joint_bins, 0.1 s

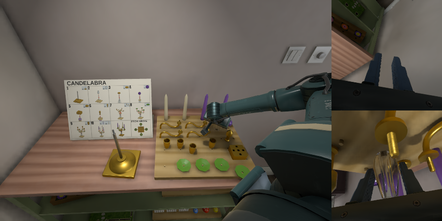R joints 90 80 -125 97 -140 64 -65, 399 -597 54, 20 -61 -77, 95 31 0, 45. L joints 43 91 -37 132 80 -80 44, 377 358 235, 35 2 -94, -3 100 0, 20. Torso joints 485. Base. Head -35 37. Camera 100 -50 567, 65 -46 -61, -58 -81 0

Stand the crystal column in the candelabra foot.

128 128 128 128 128 128 128 75 128 128 128 128 128 128 128 47 128 128 128 128 128 128
